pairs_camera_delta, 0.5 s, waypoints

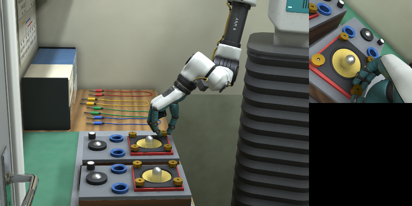R 27 85 1444, -3 94 33, -98 4 -22, 14, tips 15 31 124, 24 60 125, 6 58 124, -10 43 56, -22 42 51. Base. Camera 697, 4 -94 -34

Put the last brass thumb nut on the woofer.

position x=-1 y=+1 z=-1 rotation rx=-0.3 ry=+13.7 rz=+5.1 grip=+5 thumb thumb_x=+0 thumb_y=-4 thumb_z=+0 index index_x=+0 index_y=+4 index_z=+0 middle middle_x=+0 middle_y=+4 middle_z=+0 ring ring_x=+0 ring_y=+0 ring_z=+0 little little_x=+0 little_y=+0 little_z=+0 | base forward=+0 left=+0 turn_left=+0.0
